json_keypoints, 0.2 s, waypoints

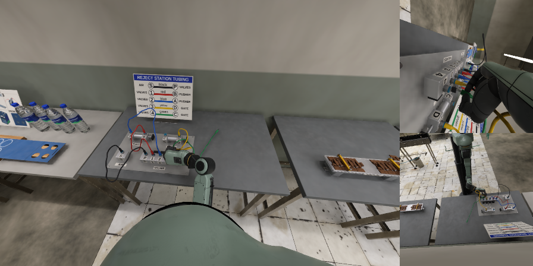R 565 15 110, 90 2 -44, 0 100 5, 0, tips 24 42 128, 25 66 131, 8 54 75, -13 52 67. Base. Head -15 48. Camera 106 -20 737, 65 -17 -74, -26 -97 0
{"arm": {"points": [457.6, 13.2, 162.9, 565.3, 5.4, 109.6, 565.3, 25.4, 110.5], "thumb": [23.6, 42.3, 128.1], "index": [24.7, 65.8, 130.5], "middle": [8.3, 53.9, 75.0], "ring": [-13.4, 51.5, 67.2]}, "base": [0.0, 0.0, 0.000], "head": [-0.258, 0.836]}

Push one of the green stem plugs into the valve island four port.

{"arm": {"points": [458.5, 12.6, 162.1, 566.1, 5.0, 108.6, 566.1, 24.9, 109.6], "thumb": [25.1, 63.3, 117.1], "index": [29.2, 46.3, 118.0], "middle": [8.3, 53.9, 75.1], "ring": [-13.4, 51.5, 67.3]}}
